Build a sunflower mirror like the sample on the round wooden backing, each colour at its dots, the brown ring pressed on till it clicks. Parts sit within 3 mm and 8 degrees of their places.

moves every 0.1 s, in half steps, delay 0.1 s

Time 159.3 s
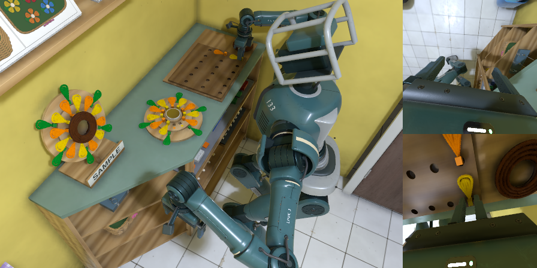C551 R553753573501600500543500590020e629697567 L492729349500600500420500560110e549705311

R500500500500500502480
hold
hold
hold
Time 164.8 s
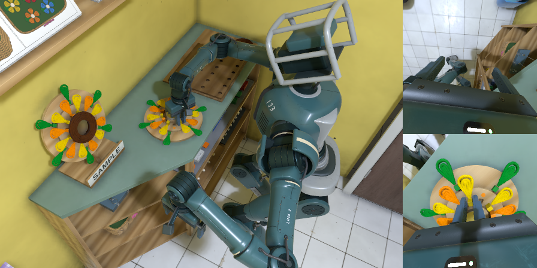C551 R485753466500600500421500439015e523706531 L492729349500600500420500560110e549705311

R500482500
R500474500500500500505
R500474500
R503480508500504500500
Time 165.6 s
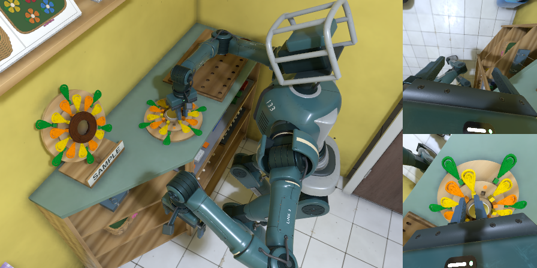C551 R487747471500600500415500448020e525703535 L492729349500600500420500560110e549705311

R546500611500574498500
R549500617500578498500
R551500618500578500500
R551502618500578498500
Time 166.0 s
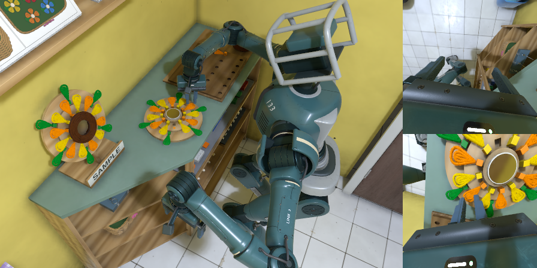C551 R497747496500600500400500503020e545704559 L492729349500600500420500560110e549705311

R549500619500578498500
R549500619500578498500
R550500621500580498500
R549500617500578498500
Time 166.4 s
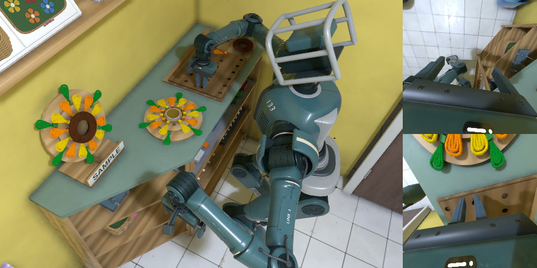C551 R507747518500600499414500552020e562704569 L492729349500600501420500560110e549705311

R549500617502578500500
R549500619502578500500
R549500619500576500500
R549500619500578498500
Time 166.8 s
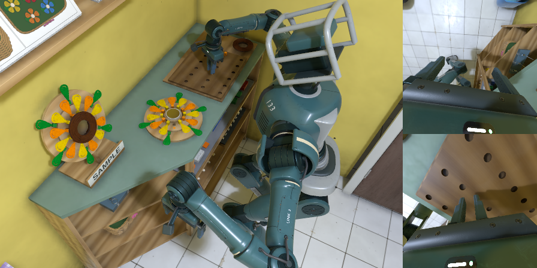C551 R519747546500600500463500593020e591703576 L492729349500600500420500560110e549705311

R549500619500578498500
R547500615500576500500
R544500605502570500500
R535502584502556500500
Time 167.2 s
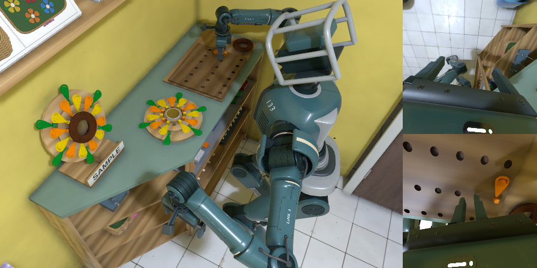C551 R530748571500600499519501598020e606701575 L492729349500600500420500560110e549705311

R523508557502538500500
R512508531500520500500
R505506511
hold
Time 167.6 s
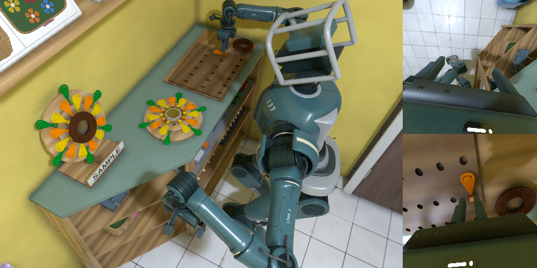C551 R534749581500600500542500591020e609700574 L492729349500600500420500560110e549705311

R500500500
hold
R500506500
R500516498
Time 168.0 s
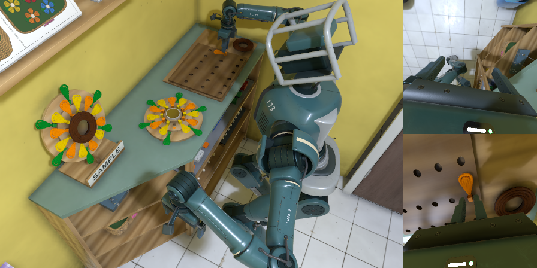C551 R534749582500600500543500591020e609700574 L492729349500600500420500560110e549705311

R500522498
R500520500
R500514500
hold
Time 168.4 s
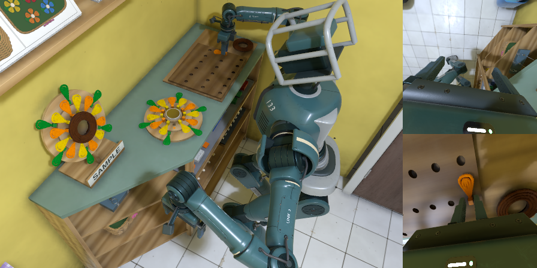C551 R534753581500600500542500591020e610700574 L492729349500600500420500560110e549705311

R500502500
R500502502500502500480
hold
R500500500
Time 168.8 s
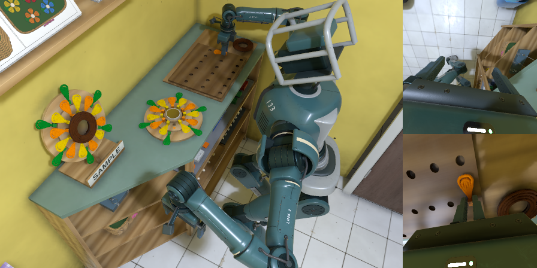C551 R534754581500600500543500590011e610700574 L492729349500600500420500560110e549705311

hold
hold
hold
R500480500
R500462498500498500500
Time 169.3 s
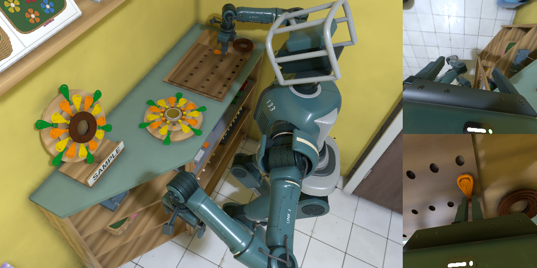C551 R534753581500600500543500590010e610700574 L492729349500600500420500560110e549705311

R494458487500492500500
R486466470500482500500
R472474441500466500500
R459482417500454500500
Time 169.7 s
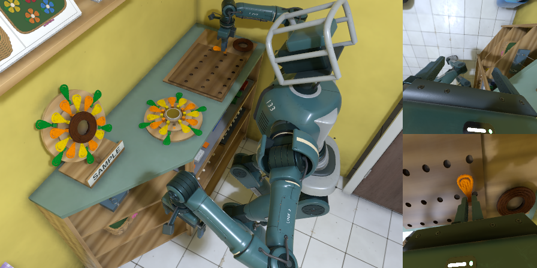C551 R532745577500600500534500594010e608700574 L492729349500600500420500560110e549705311

R453492401502448498500e440504508
R450498393500446500500e430500505 Le502496498
R450502391500444500500
R450500393500446500500
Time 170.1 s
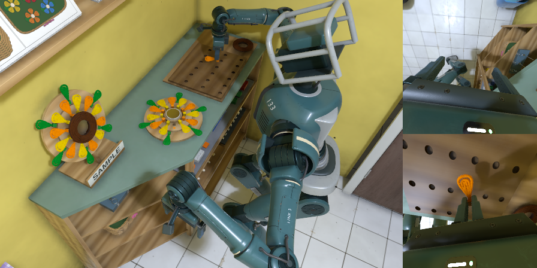C551 R522744556500600500496500600010e596701576 L492729349500600500420500560110e549705311

R452500393498446500500
R450500393498446500500
R450500391500446500500e400502476
R450500391500446500500e401498470
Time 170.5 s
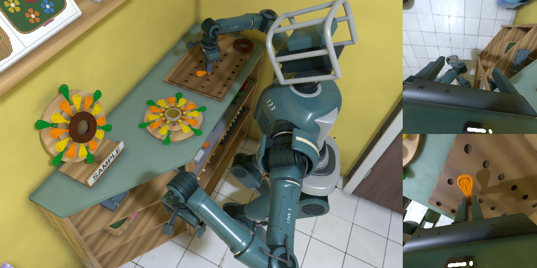C551 R511744533500600500457500590010e577703574 L492729349500600500420500560110e549705311

R450500393498446500500e400496460
R450500393498446500500e401500450
R450500393500446500500
R450500393500446502500
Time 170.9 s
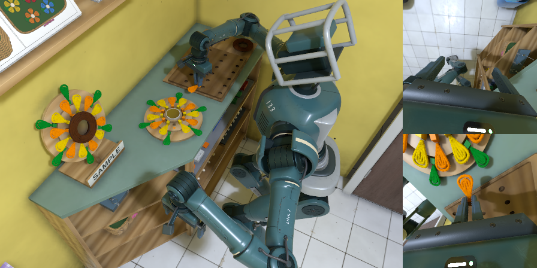C551 R499743508501600500422500563010e550702562 L492729349500600500420500560110e549705311

R450502393500446502500
R450500393498446500500
R450500393498446500500
R450500393500446502500
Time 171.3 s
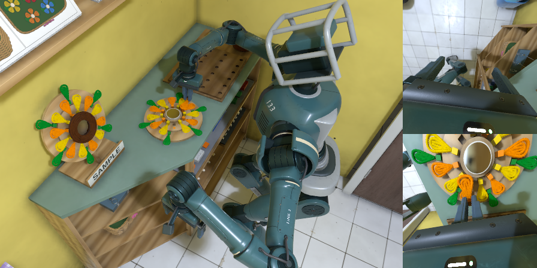C551 R490744488501600500405501532010e536702550 L492729349500600500420500560110e549705311

R453500397500446502500
R456500407498448502500
R467508432498460502500
R479514458500476502500
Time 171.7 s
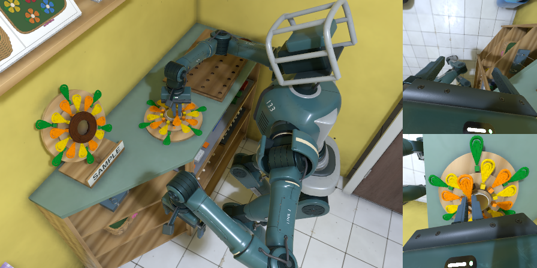C551 R480744467501600500400501494010e523701531 L492729349500600500420500560110e549705311

R490510481500490502500
hold
hold
hold
R500510502
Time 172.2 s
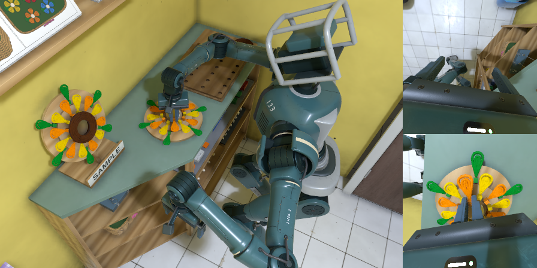C551 R478746464500600500401500487010e521702525 L492729349500600500420500560110e549705311

R501520504
R501522504
R500518502
R500514500
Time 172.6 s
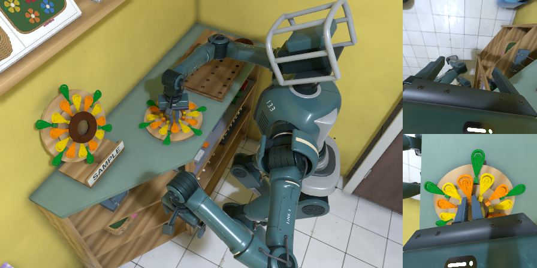C551 R479749464500600500401500487010e521704526 L492729349500600500420500560110e549705311

R500510500
R500510500
R500510500
R500514502500498498500
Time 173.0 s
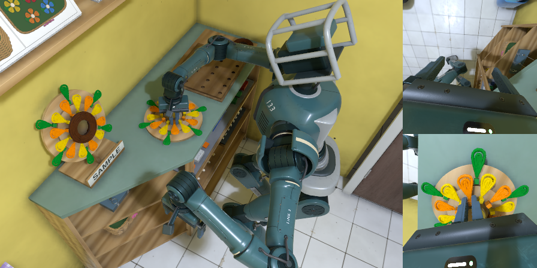C551 R478751464499600500401499487010e521704526 L492729349500600500420500560110e549705311

R500518502
hold
R500504502
hold
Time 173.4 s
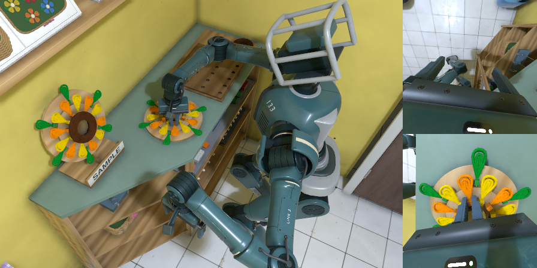C551 R478753464500600500401500486010e521705526 L492729349500600500420500560110e549705311

hold
R500500500500500500500
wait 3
R500500500500500500510
R500500500500500500504
hold
hold
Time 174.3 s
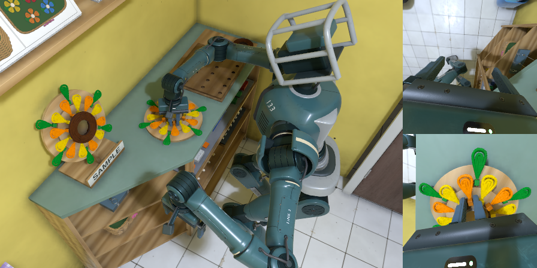C551 R478753464500600500401500486014e521705526 L492729349500600500420500560110e549705311

R500496500
R500488502
R500478502500502500540
R500474500500502500540
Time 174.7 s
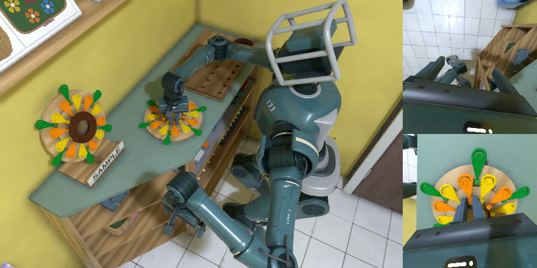C551 R478751464500600500401500486014e521705526 L492729349500600500420500560110e549705311

R502478504500500500540
R510488517500502500540
R521496538500504500540
R536500564500508500540
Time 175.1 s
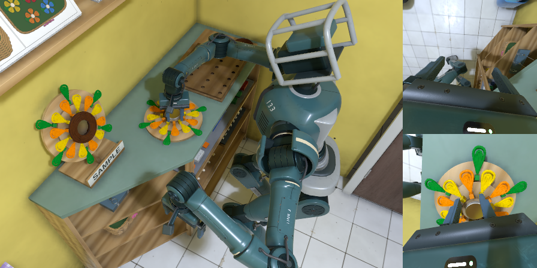C551 R480747466500600500401500488046e522703528 L492729349500600500420500560110e549705311

R549500584500512500540
R557500598500512500540
R562500603500512498540
R562500605500512498533
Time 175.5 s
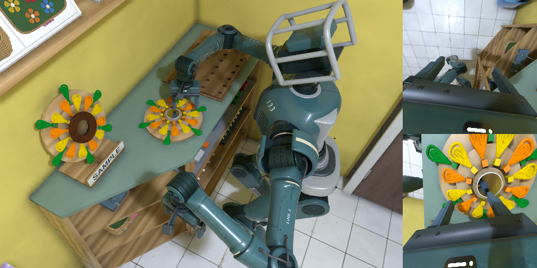C551 R492747487499600500400499497086e535704549 L492729349500600500420500560110e549705311

R562500605502512498500
R562500605502512498500
R562500607500512500500
R560502605500512500500
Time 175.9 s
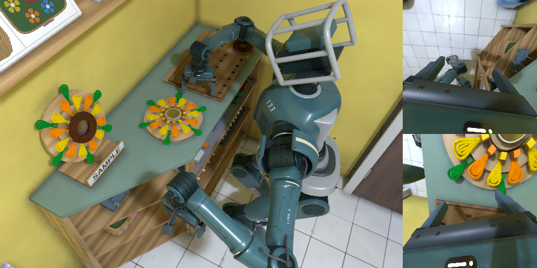C551 R504747507500600500400500504110e549705562 L492729349500600501420500560110e549705311

R560500607502512498500
R560500605502512498500
R562500605502512500500
R562500603500512500500
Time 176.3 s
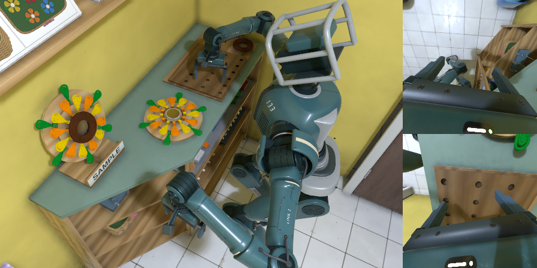C551 R518747532500600500401500514110e580704575 L492729349500600500420500560110e549705311

R560500605500512498500
R560500605502512498500
R560500605502514500500
R560500605502514500500
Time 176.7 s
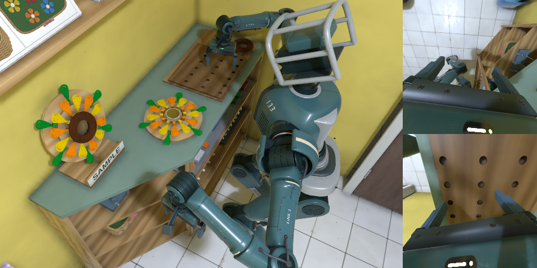C551 R530748551500600500402500522110e598702576 L492729349500600500420500560110e549705311

R560500605500512500500
R562500605500512500500
R562498605502512500500e562494482
R560500605502512500500e548502484
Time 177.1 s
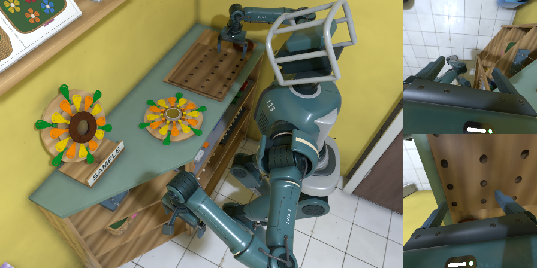C551 R544747576500600500405500532110e620698571 L492729349500600500420500560110e549706311

R560500603502512500500
R557500598502512500500
R549502584502512498500
R534506560500508498500
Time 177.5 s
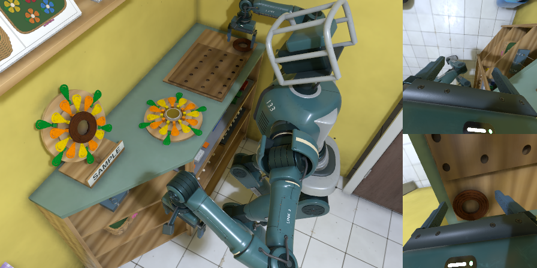C551 R555747595500600500408500540110e626698569 L492729349500600500420500560110e549705311

R518510534500504500500
R508512513502502500500
R502510504
hold
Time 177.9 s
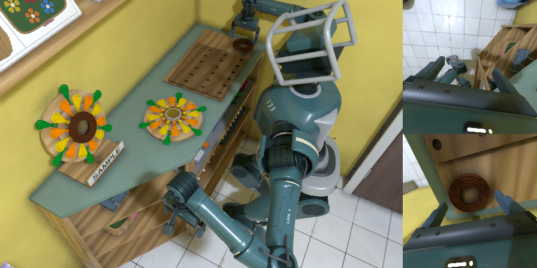C551 R559750601500600500409500542110e627698568 L492729349500600500420500560110e549705311

hold
hold
R500508498
R500516498
R502520498
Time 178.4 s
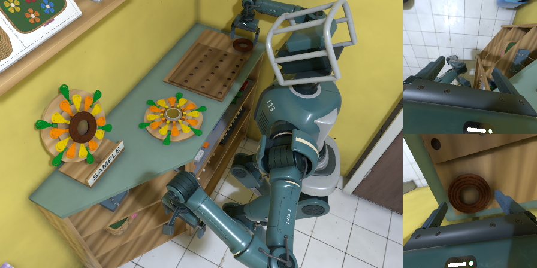C551 R559751601500600500409500542110e627698568 L492729349500600500420500560110e549705311

R500518500
R500516500
R500516500
R500512500
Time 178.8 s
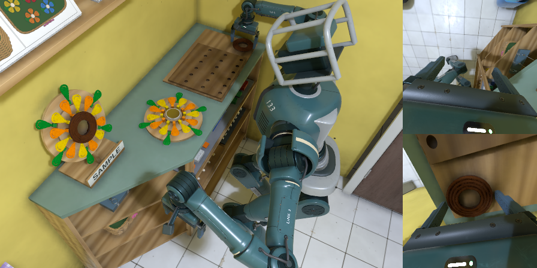C551 R559755601500600500409500542110e627697568 L492729349500600500420500560110e549705311

R500506500
hold
hold
R500500500500500500460
R500500500500500500460
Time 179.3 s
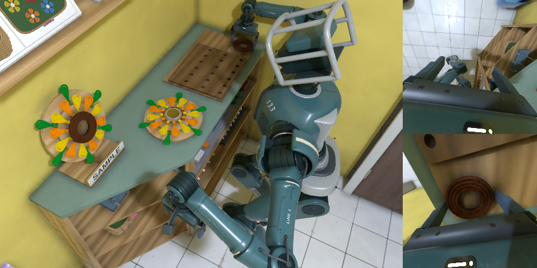C551 R559756601500600500409500542110e627697568 L492729349500600500420500560110e549705311

R500500500500500500460
R500500500500500500490
R500500500500500500490
R500500500500500500490
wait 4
R500480500
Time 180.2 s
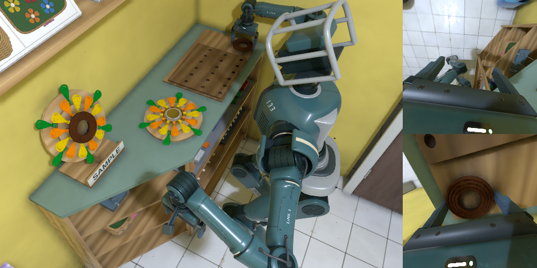C551 R559756601500600500409500542105e627697568 L492729349500600500420500560110e549705311

R500462498
R492458487
R482464472
R463474446
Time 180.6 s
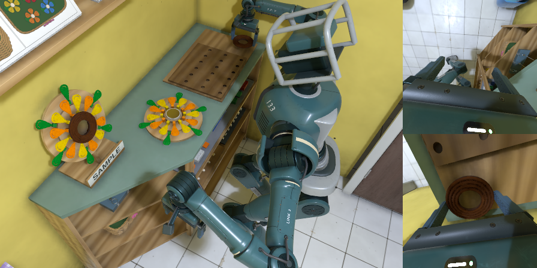C551 R558749599500600500409500542105e627697568 L492729349500600500420500560110e549705311

R448482422e477508511
R437492405498500500500e466514516
R433496400
R432500398
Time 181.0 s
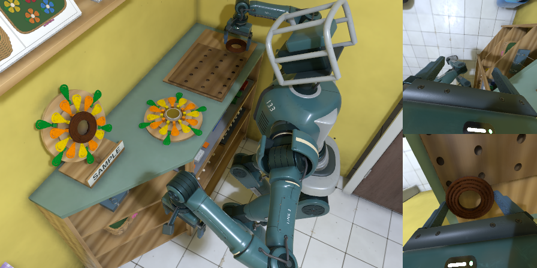C551 R547746582500600500409500542105e622699570 L492729349500600500420500560110e549705311

R432502396
R432502396
R432500396
R432500396
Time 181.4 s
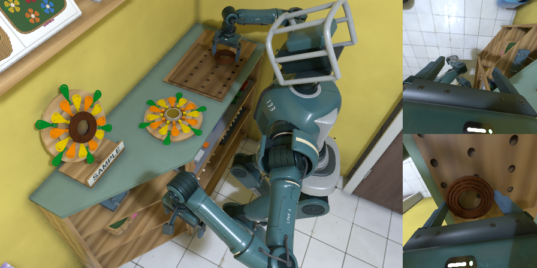C551 R532746560500600501409500542105e608700574 L492729349500600500420500560110e549705311

R432500396498500500500
R432500396
R432500396
R430500398e382504475
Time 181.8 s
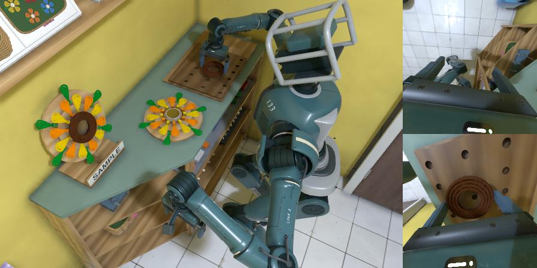C551 R518746538501600500409500542105e585703575 L492729349500600500420500560110e549705311

R430500396e385500466
R432498396e385500454
R432500398e395502449
R432500396
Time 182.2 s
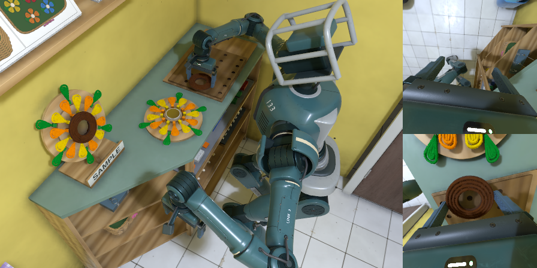C551 R503746516501600501409500542105e560704568 L492729349500600500420500560110e549705311

R432500396
R432500398498500500500
R433500400
R435500403
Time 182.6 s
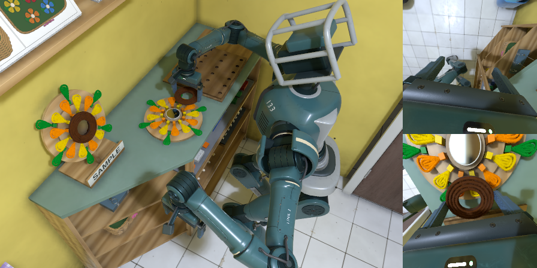C551 R488746495501600500409501542105e539704553 L492729349500600500420500560110e549705311

R440500413
R456502437
R473506461
R488506483
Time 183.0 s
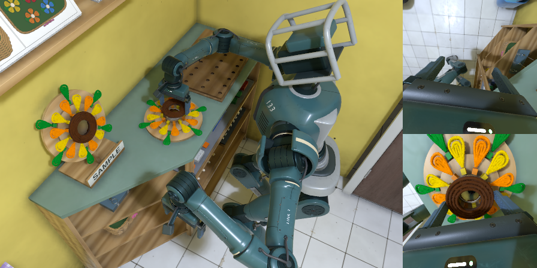C551 R478746478501600500410501543105e526703536 L492729349500600500420500560110e549705311

hold
hold
hold
hold
R500506500
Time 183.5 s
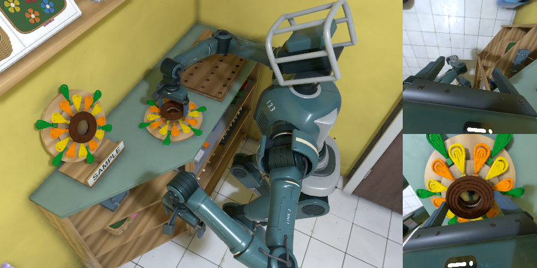C551 R477747477500600500409500542105e525703534 L492729349500600500420500560110e549706311

R500510500
R500512500
R500512500
R500512500
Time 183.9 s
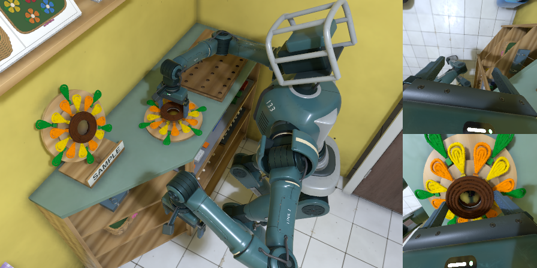C551 R477749477500600500409500542105e525705535 L492729349500600500420500560110e549706311

R500510500
hold
hold
R500508500
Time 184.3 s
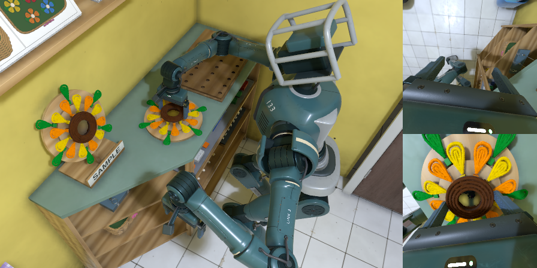C551 R477750477500600500409500542105e525705534 L492729349500600500420500560110e549705311

R500512500
R500516500
R500520500
R500524500
R500526500
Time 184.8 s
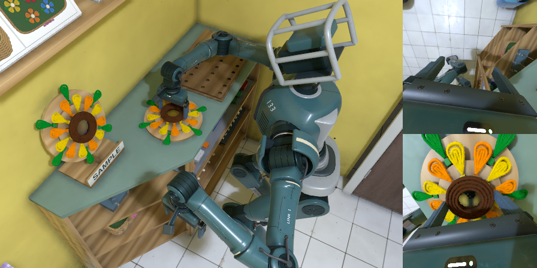C551 R477750477500600500409499542105e525705534 L492729349500600500420500560110e549705311

R500528502
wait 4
R500518502
R500510502
R500504502
